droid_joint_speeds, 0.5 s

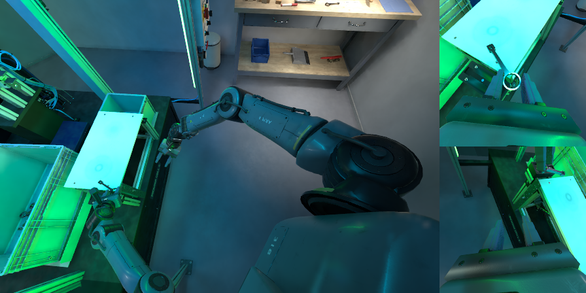R joints 69 21 -131 49 6 33 -145, 603 -114 81, 17 70 -69, 86 24 45, 40. L joints 30 -10 17 44 -14 -35 137, 701 136 68, 63 -31 -71, -57 -80 -16, 39. Torso joints 544. Base. Camera 194 -50 895, 24 -34 -91, -82 -57 0

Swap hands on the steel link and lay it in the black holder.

[0.00, -0.01, 0.00, 0.00, -0.02, -0.01, 0.02, 0.57, 0.07, -0.08, 0.21, -0.11, 0.37, 0.17, 0.23, 0.69, 0.000, 0.000, 0.000, 0.000]
